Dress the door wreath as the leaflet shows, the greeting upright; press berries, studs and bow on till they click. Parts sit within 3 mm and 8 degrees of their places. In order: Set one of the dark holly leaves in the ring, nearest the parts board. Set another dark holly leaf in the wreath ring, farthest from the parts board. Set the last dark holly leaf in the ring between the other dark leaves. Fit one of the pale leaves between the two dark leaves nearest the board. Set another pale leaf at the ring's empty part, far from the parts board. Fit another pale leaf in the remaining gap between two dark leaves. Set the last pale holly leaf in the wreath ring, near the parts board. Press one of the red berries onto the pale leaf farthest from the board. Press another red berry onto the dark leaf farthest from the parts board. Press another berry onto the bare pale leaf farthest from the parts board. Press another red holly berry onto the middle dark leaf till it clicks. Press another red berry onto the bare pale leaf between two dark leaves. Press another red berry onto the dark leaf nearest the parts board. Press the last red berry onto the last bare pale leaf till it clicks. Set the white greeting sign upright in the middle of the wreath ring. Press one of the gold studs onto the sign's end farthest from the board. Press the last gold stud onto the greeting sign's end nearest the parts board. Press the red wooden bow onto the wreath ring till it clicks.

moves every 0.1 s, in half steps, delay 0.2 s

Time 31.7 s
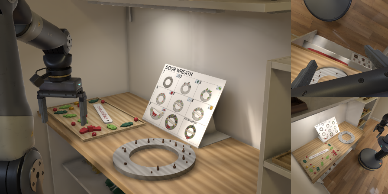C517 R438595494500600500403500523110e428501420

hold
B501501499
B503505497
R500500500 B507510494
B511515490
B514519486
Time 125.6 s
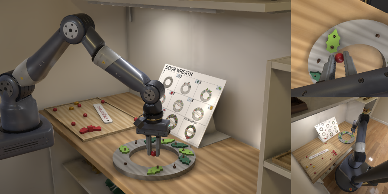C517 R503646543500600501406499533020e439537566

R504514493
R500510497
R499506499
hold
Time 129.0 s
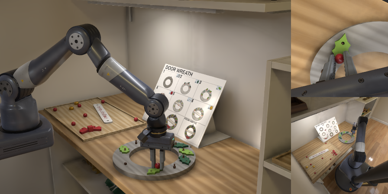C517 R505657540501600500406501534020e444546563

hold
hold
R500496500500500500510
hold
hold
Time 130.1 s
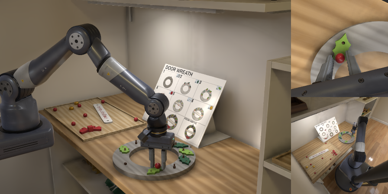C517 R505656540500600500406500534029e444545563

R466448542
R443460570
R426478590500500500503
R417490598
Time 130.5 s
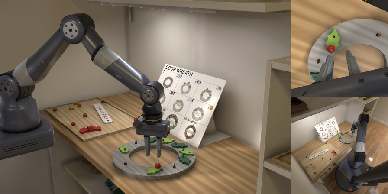C517 R500646546501600500406501534029e439537566

R417496598
R419498600
R419498600
R419498597
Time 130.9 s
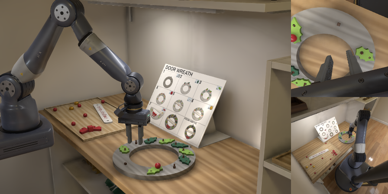C517 R480644571501600500406501534032e427521580

R419498597
R417498598501500501500
R417498601
R419498600
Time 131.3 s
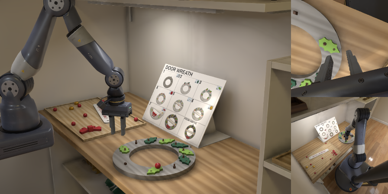C517 R462644592501600500406501534032e418514591

R419498600
R419498600
R419500600
R419500600
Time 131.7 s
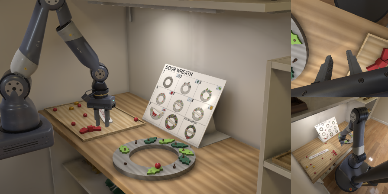C517 R445644614501600500406501534032e409510603

R417500601
R419500600
R420502599
R426504593
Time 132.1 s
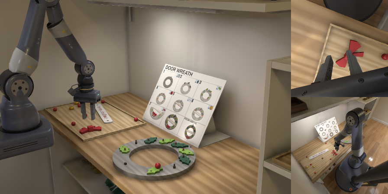C517 R427644635501600500406501534032e400509614

R434508584
R443514570
R454518559
R469522542
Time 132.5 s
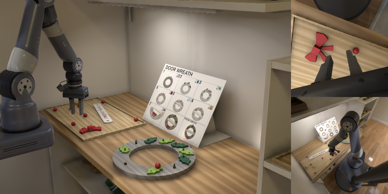C517 R413645651501600500406501534032e394510622

R481524527
R489522514
R494516506
R499510501
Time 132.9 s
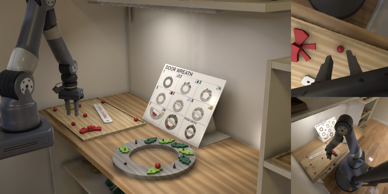C517 R407650659500600500406500534032e392513631

R501508499
hold
hold
hold
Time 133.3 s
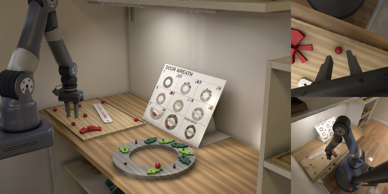C517 R407653660500600500406500534032e393515634

hold
hold
R501500496
hold
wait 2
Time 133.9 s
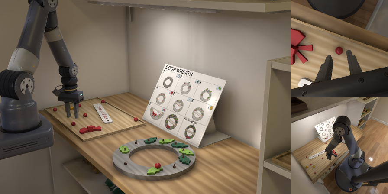C517 R407653660500600500406500534032e394515634

R500514497
R500532497
R500538497
R500534497
R500524497
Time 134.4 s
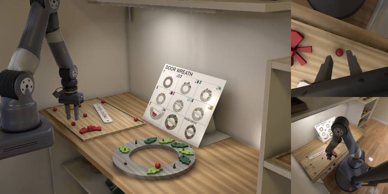C517 R407657659500600500406500534032e396519639

R501512499500500500500
R501504499
hold
hold
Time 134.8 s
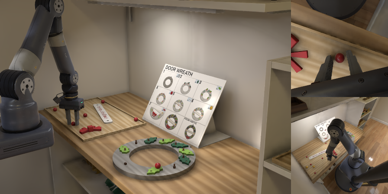C517 R407662659500600500406500534032e398522642

R499500499500500500485
hold
hold
R501498499
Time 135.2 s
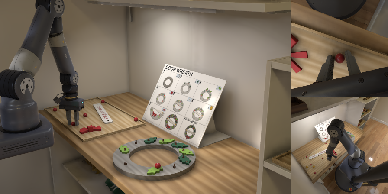C517 R407662659500600500406500534020e398522642

R501498499500500500496
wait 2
R499480499
R503456497
R513436487
